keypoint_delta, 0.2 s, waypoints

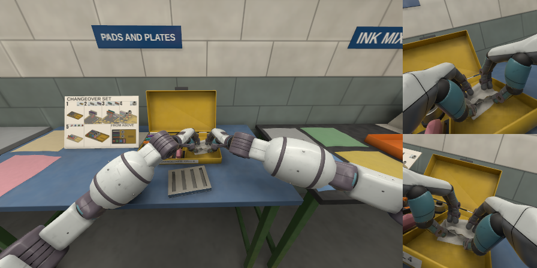R 42 407 604, -37 84 39, -7 -44 90, 25, tips 21 35 153, 30 80 155, 6 81 155. L -27 406 604, 37 85 39, -7 44 -90, 25, tips 21 -35 153, 30 -81 154, 6 -81 154. Base. Camera 1300, 0 48 88, 100 0 0

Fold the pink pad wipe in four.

R500498499500502496500498504t500499501i500500500m500500500 L500498498500498504500502496t501500500i500500500m500500500 B500500500
